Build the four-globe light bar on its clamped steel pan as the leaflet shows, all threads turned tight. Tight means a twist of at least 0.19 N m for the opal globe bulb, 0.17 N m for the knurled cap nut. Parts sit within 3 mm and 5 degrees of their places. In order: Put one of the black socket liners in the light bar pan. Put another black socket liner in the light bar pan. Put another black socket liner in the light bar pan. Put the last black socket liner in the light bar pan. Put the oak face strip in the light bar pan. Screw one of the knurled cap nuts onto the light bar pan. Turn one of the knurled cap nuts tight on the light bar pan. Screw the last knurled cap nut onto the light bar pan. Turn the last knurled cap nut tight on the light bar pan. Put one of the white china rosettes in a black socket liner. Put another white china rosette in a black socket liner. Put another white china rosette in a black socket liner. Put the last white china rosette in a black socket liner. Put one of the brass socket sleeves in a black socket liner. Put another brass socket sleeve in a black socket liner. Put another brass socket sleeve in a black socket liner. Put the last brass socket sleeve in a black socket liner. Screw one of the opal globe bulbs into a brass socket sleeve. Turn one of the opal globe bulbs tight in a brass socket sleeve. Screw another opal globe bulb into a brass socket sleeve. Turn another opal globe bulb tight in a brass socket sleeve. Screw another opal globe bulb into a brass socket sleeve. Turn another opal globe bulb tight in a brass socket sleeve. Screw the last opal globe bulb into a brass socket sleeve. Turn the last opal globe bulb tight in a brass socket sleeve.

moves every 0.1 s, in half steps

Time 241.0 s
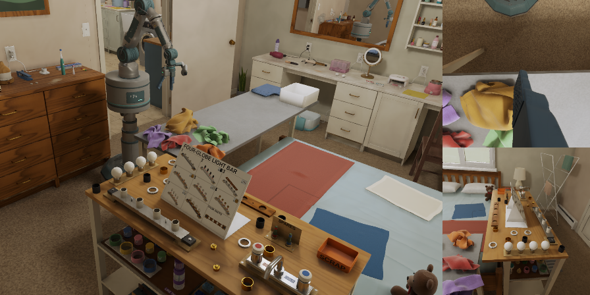C528 R427716881500600500584500555090e377579915

R497502501
E509496
E533486
R499500502 E567472
E602458
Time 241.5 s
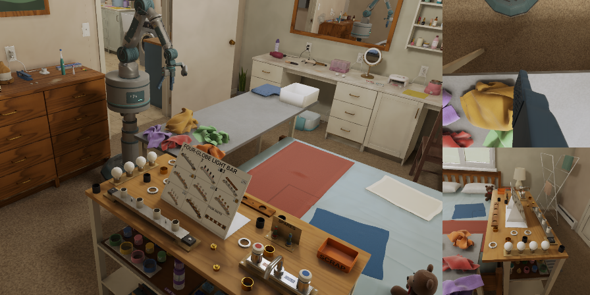C528 R427716881499600500584500555090e377579915

E629447
E641442
E638443
E618451
E586464
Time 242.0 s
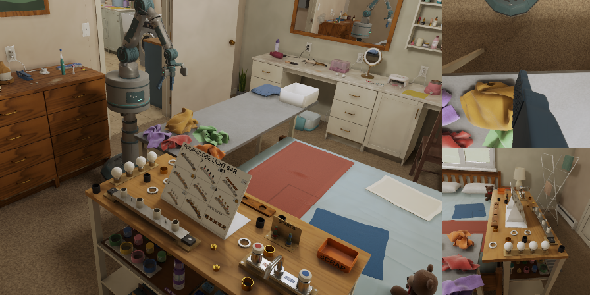C528 R427716881499600500584500555090e377579915

hold
hold
hold
hold
hold
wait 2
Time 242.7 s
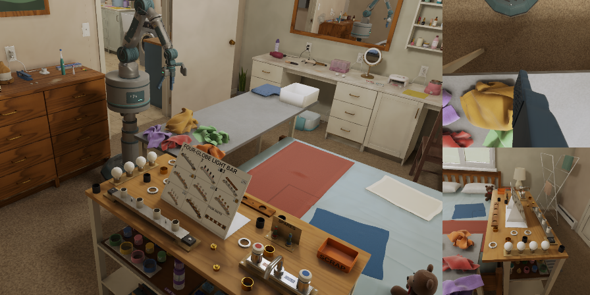C528 R427716881499600500584500555090e377579915

R493488486500514500500
R489472469500528500500
R483454447499544502500
R480444435499554502500
R478434425498562504500
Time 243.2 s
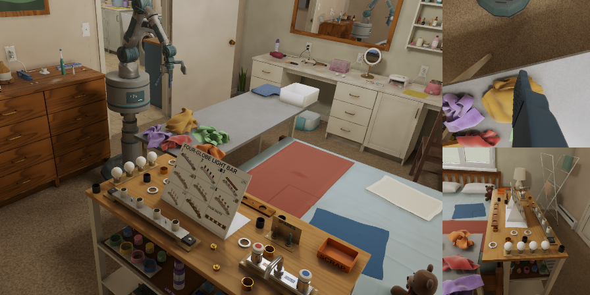C528 R425708872499600500595501530090e372577914

R477430421498566506500
R475428418498568508500
R476430418499568508500
R476430421500568508500
R476430421501568508500
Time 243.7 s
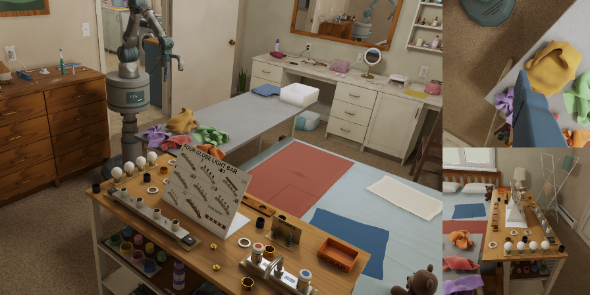C528 R419691853494600502597506477090e367577910

R477428421502568508500
R477432423503566507500
R479438429501562506500
R483446438501554504500
R487458452500540500500
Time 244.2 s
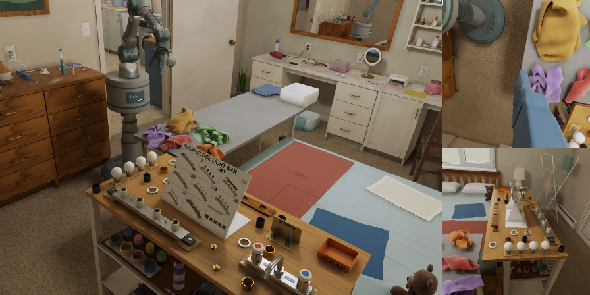C528 R414673832492599510565513425090e367581901

R491472468500528500500
R494486485500514500500
hold
hold
hold
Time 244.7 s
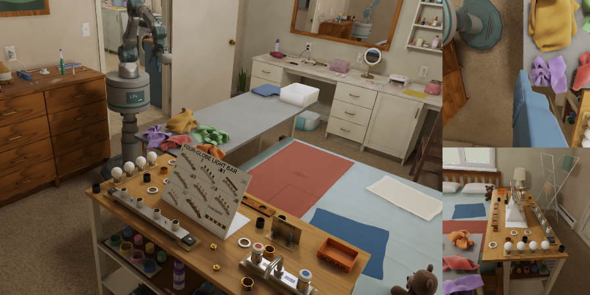C528 R412668828493599511555513417090e366582898

hold
hold
R499502504
hold
hold
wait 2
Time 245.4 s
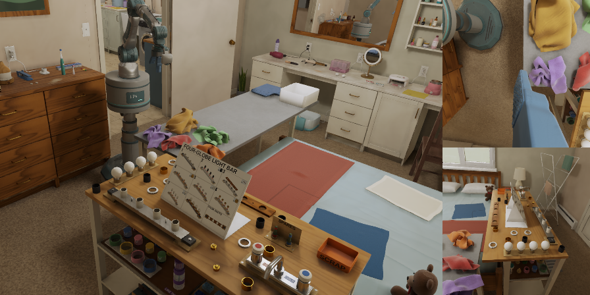C528 R413669828493599511555513417090e367582898

B501497501
B503492503
R497502501500502500500 B505486505
B507480507
B508473510
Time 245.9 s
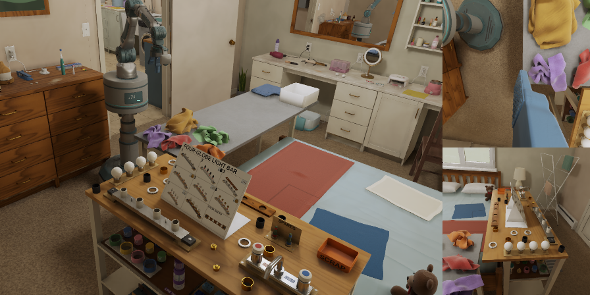C528 R411669825493599511555513418090e364582894

B510467512
B512462514
B515458516
B517453518
B518447519
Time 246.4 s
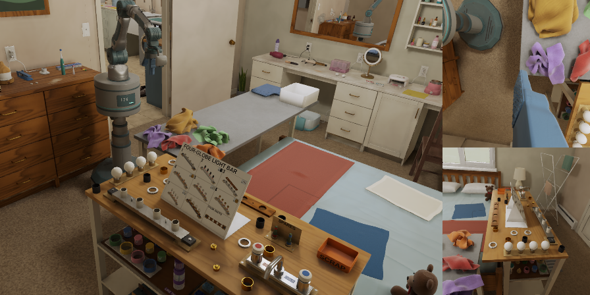C528 R404669811492599510560513421090e354582880

B519443520
R496500502 B520439522
B522436524
B523433525
B524430526
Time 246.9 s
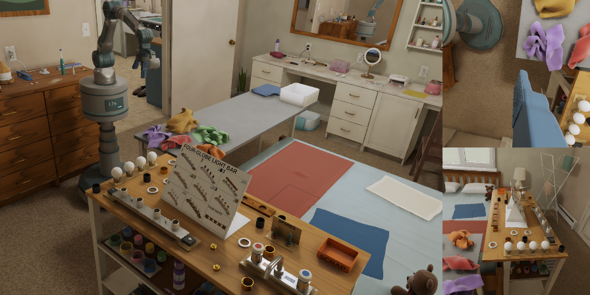C528 R394669790491599510566513426090e340582855

B525428526
B526427527
B526426527
B526425528
B526425528
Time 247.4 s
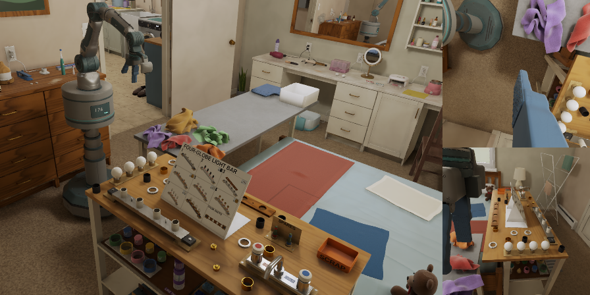C528 R385669764491599509573513433090e325582824

B526425528
B526426527
B525427527
B525430526
B524432525
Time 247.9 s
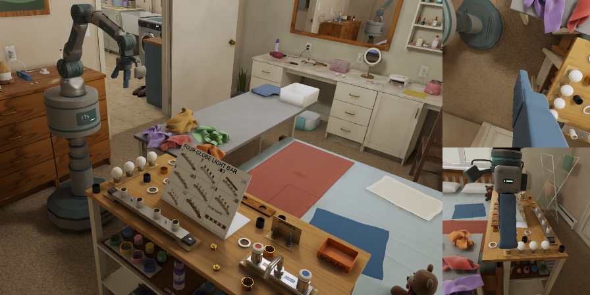C528 R380669739490599508579513440090e314582792

B523435524
B521438523
B519442521
B518446520
B517450518
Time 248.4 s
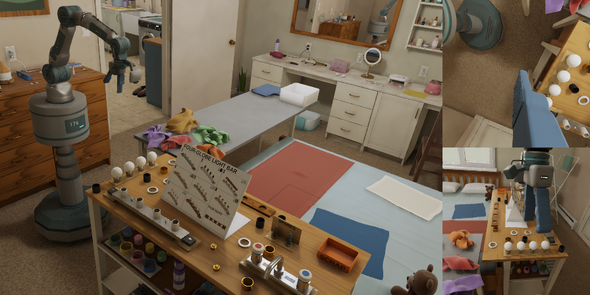C528 R376669718489599507583513446090e306582765

B516455517
B513460514
B511466513
B509471510
B508477508
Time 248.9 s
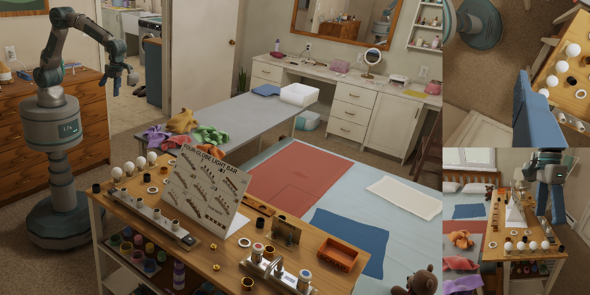C528 R375669704489599507586513450090e303582748

B506483506
B504490504
B501495502
B501496502
B502493503
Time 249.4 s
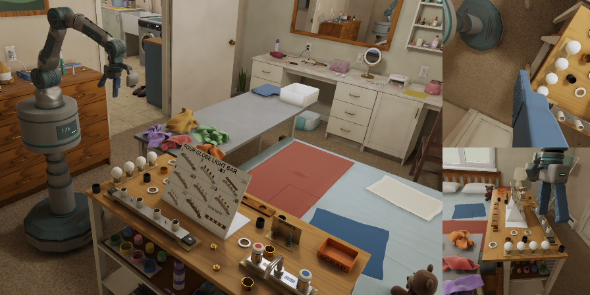C528 R375669702489599507586513451090e302581743

B505486505
B507480507
B509473510
B511468512
B512462514
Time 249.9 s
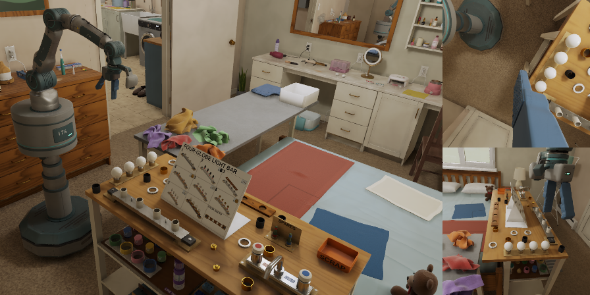C528 R375669693489599506588513454090e301582733

B514457516
B516452518
B518447519
B520443521
B521439522
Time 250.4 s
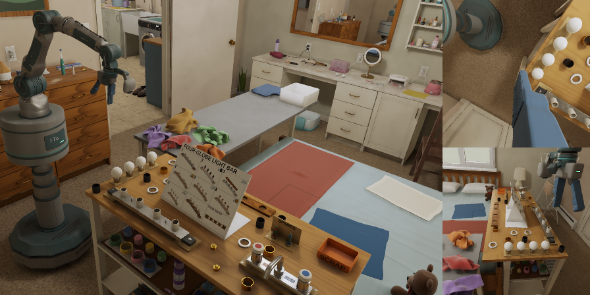C528 R375669676488599505590513459090e299582711

B522436524
B523433525
B525430526
B525428526
B526427527
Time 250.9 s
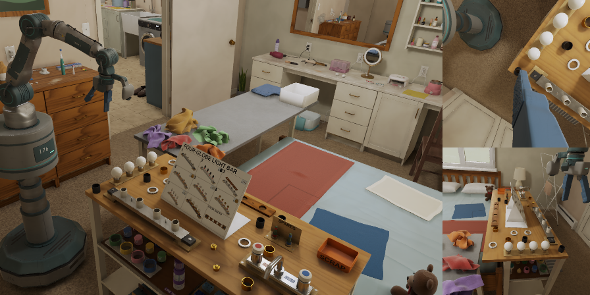C528 R378669649488599504594513468090e298582679

B526426527
B526425528
B526424528
B526425528
B526426527
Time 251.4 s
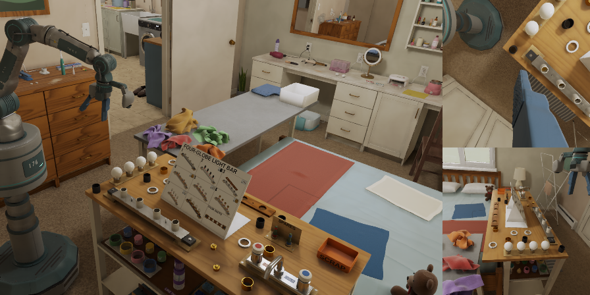C528 R383669622487599503597513477090e301582645

B525428526
B524430525
B523433525
B523435524
B522438523
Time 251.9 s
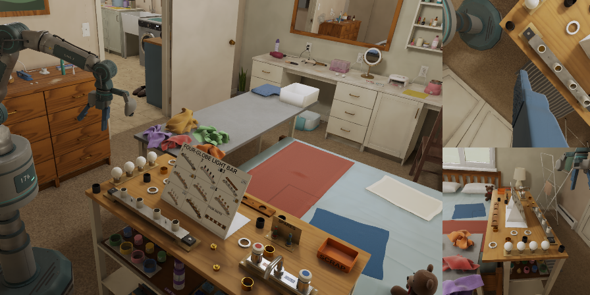C528 R390669598487599502598513486090e306582613

B520442521
B518447520
B516452518
B515456516
B513461514
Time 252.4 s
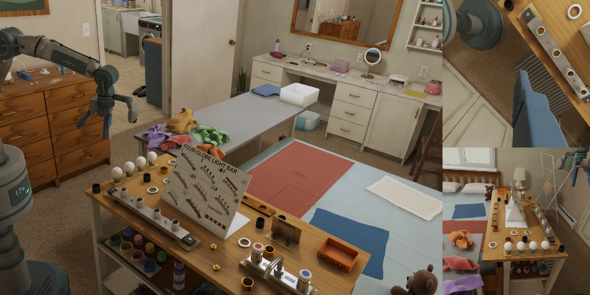C528 R396669581487599501599513492090e312582590

B511466512
B509473510
B507479508
B505485506
B503490504
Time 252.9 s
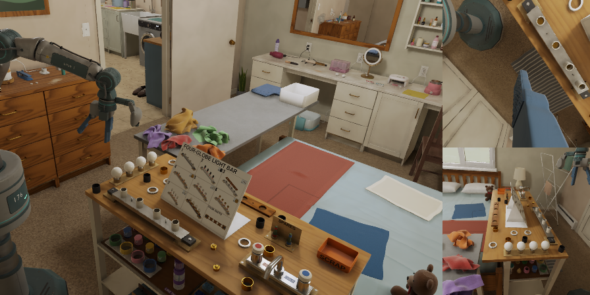C528 R399669574487599501599513495090e315582578

B502495502
B502495504
B505491509
B509484516
B512477522
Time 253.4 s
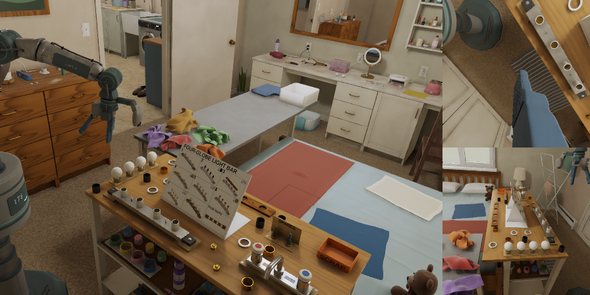C528 R402669573487599500599513499090e318582575

B515470528
B519464533
B522459539
B525454544
B528450548
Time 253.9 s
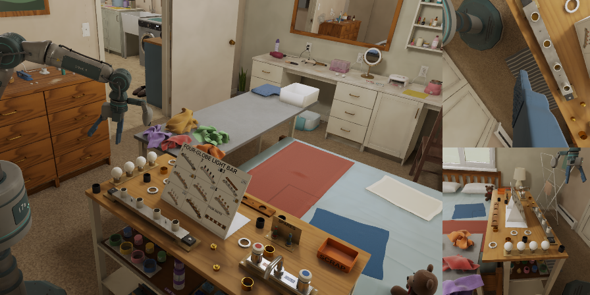C528 R411669572487599499599513510090e327582564

B531445552
B533442556
B535439559
B536436561
B537434563
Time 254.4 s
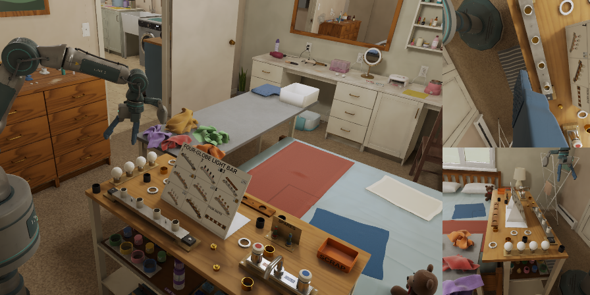C528 R428669573488599496594513531090e346582548

B538433565
B539432566
B540432566
B539432565
B538434564
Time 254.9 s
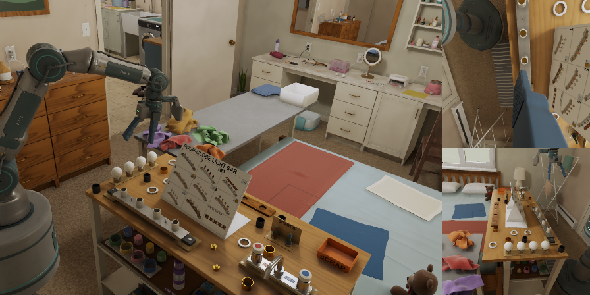C528 R445669578489599493585513552090e371582535

B536435562
B535438560
B534441557
B532444554
B529448549
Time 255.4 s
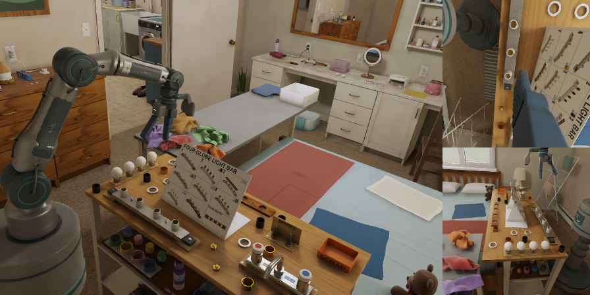C528 R459669586490599491572513568090e395582529

B526453545
B523458540
B520463535
B516469530
B513475524
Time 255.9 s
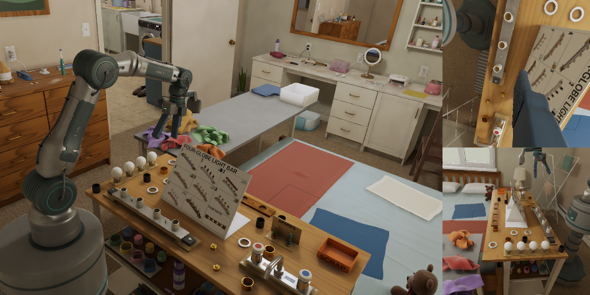C528 R466669591491599490564513576090e412582527

B510481518
B506488511
hold
hold
hold
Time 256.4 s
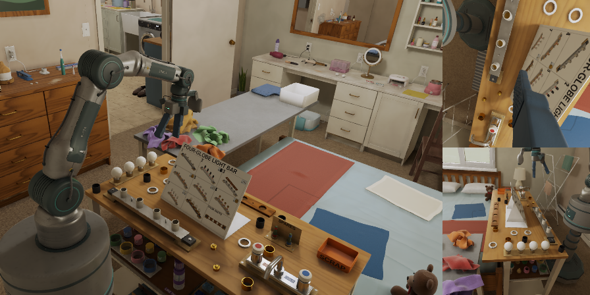C528 R468669593492599490561513578090e416581527

hold
hold
B501497500
B506489499
B513476499
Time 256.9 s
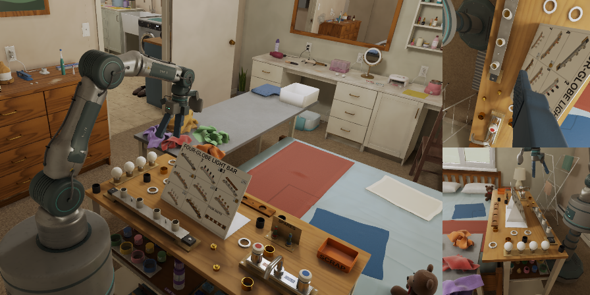C528 R469668593492599490561513578090e418582526

B520462498
B526452498
B529446497
B529445497
B527448497
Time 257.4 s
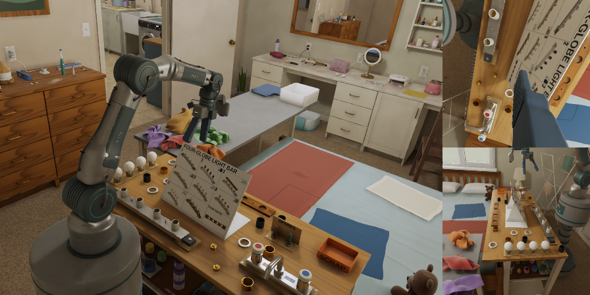C528 R496669587492599490562513578090e444582522

B524455498
R496500498 B518466498
B511480499
hold
hold
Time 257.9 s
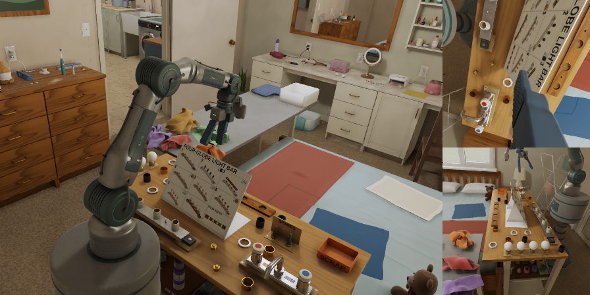C528 R513669584491599490562513577090e461581518

hold
hold
hold
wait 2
R499504498
R499516498e502518503
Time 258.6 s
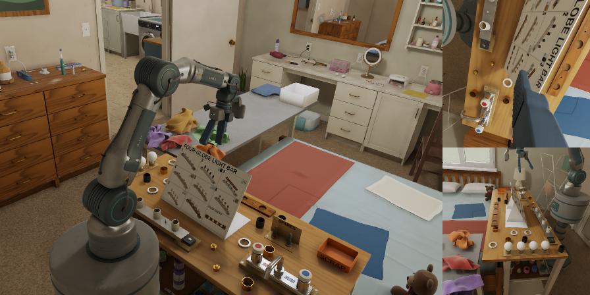C528 R513669584492599490562513577090e461582518

R499534498e502536503
R498550497e502548503
R498556497e502548503
R499554498e502548503
R499548498e502548503
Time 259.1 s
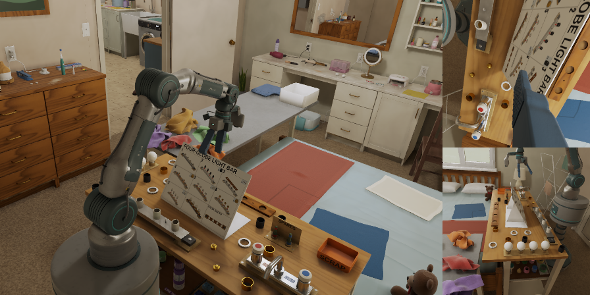C528 R513679584492599490562513577090e461592519

R499540498e501546502
R499528498e500540500
hold
hold
hold
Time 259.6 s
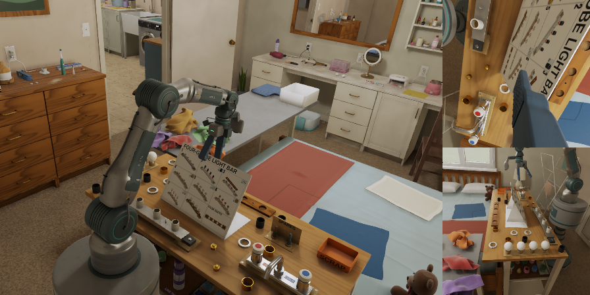C528 R513686584492599490562513577090e460599518

hold
hold
R479512512
R457524529500498500468
R430538551500496500500
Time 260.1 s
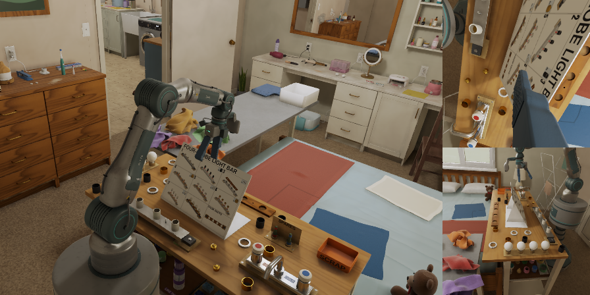C528 R508689588492599490561513578086e459599520

R417546563502494499500
R407550573503494498500
R403552577503494498500
R401554578504494499500
R402554579504494499500
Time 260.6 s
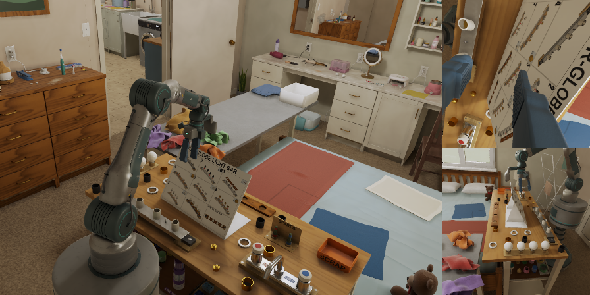C528 R487700605494599491558511581058e453603530

R402552577506494498500
R400554577506494498500
R402556576506496498500
R403558579506496498500
R407560577508498497500
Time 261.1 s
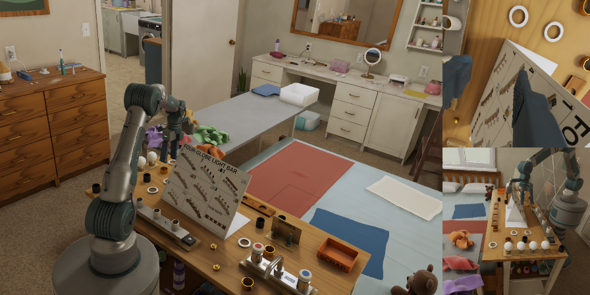C528 R460715627497600494554506584058e444611545

R410566577508502497500
R415574575506506498500
R419580577506508498500
R423582575506510498500
R424580574506510498500
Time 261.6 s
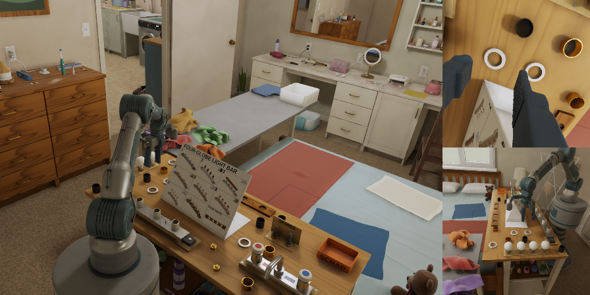C528 R441732645499600498558502581058e435627561

R432578566504508499500
R441572558503506500500
R462562539503504500500
R480550523
R493528508
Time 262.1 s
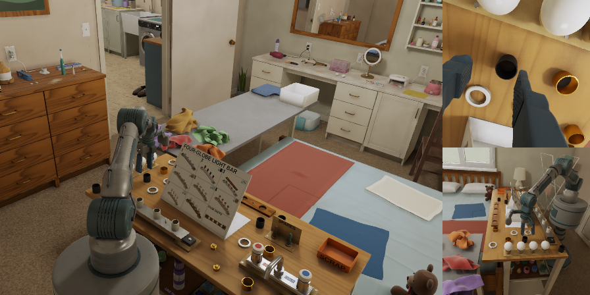C528 R428750658500600499562501578058e428645572

R498510501
hold
hold
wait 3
R502500496
R505498496
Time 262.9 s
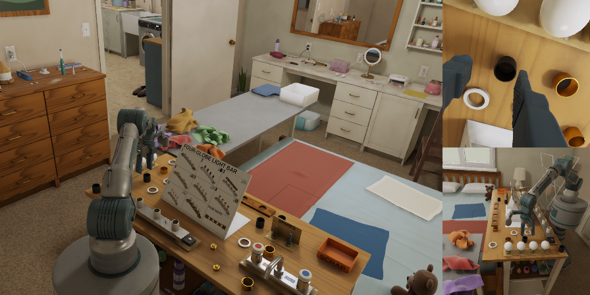C528 R428751658500600500562500578058e428646572

hold
hold
hold
R500518497
R503536498
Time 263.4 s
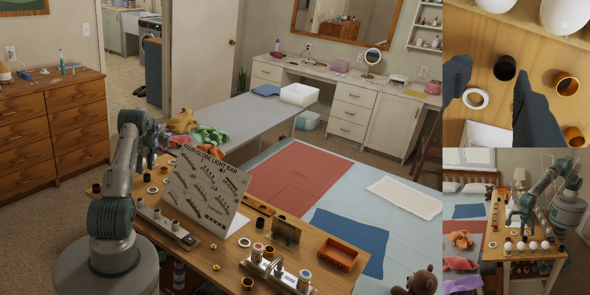C528 R428751658500600500562500578058e428646572

R506546498
R507542499
R503538498
R500534497
R500524497
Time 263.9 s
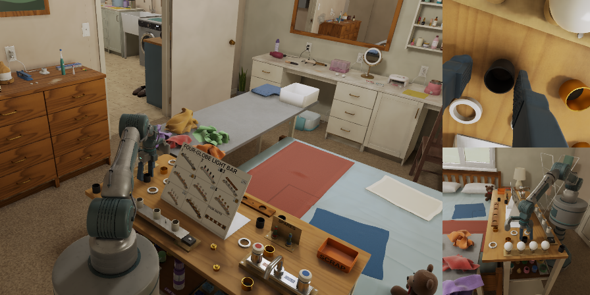C528 R429762658500600500562500578058e429652575

R499518496
R499512496
R498508494
hold
hold
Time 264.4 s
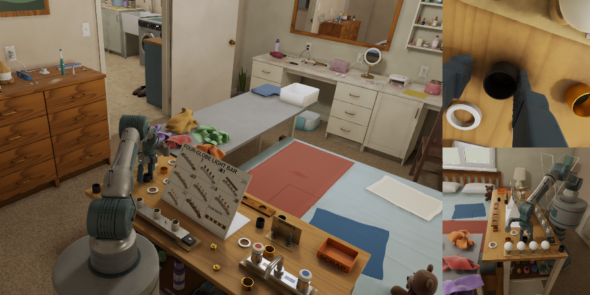C528 R429765658500600500562500578058e429653575

hold
R500500497500502500474
hold
hold
hold
hold
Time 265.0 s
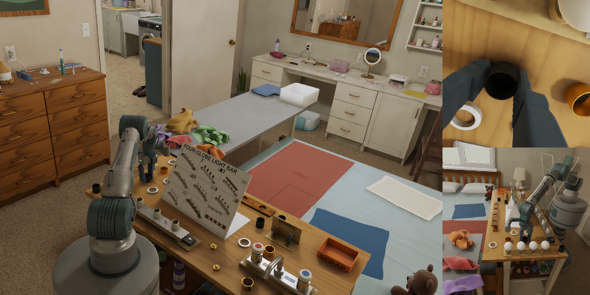C528 R429765658500600500563500578036e429653575

hold
R499498498502500499494
hold
R500500497
hold
